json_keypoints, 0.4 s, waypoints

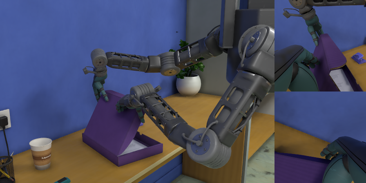R 613 -355 958, -32 13 -94, 45 -85 -27, 96, tips 16 -13 122, 21 105 124, 4 106 125, -13 107 122. L 450 -137 957, -10 -50 -86, -72 63 -29, 96, tips 15 13 123, 21 -106 124, 4 -106 126, -12 -106 122. Base. Camera 368 1159 1374, 5 -97 -24, -100 -5 -1
{"right": {"points": [651.7, -370.6, 1070.6, 586.8, -305.8, 973.9, 639.0, -404.4, 942.2], "thumb": [15.5, -12.7, 122.5], "index": [21.4, 105.3, 124.2], "middle": [4.1, 106.5, 125.3], "ring": [-12.5, 106.8, 122.0]}, "left": {"points": [461.9, -76.8, 1059.9, 408.3, -100.3, 940.1, 492.1, -173.4, 973.2], "thumb": [14.9, 12.5, 122.9], "index": [21.2, -106.0, 124.1], "middle": [3.9, -106.3, 125.6], "ring": [-12.3, -106.4, 121.7]}, "base": [0.0, 0.0, 0.000]}

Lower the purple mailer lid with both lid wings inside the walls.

{"right": {"points": [641.4, -381.7, 1051.4, 575.9, -313.3, 957.6, 628.8, -410.1, 921.7], "thumb": [14.4, -9.8, 122.4], "index": [21.4, 105.5, 124.2], "middle": [3.8, 106.1, 125.9], "ring": [-12.5, 107.0, 122.0]}, "left": {"points": [451.1, -82.3, 1039.3, 400.1, -107.7, 918.8, 482.2, -181.0, 955.4], "thumb": [14.7, 12.7, 123.6], "index": [21.3, -105.4, 124.3], "middle": [3.8, -106.5, 125.6], "ring": [-12.3, -106.6, 121.6]}, "base": [-0.1, -0.2, 0.000]}
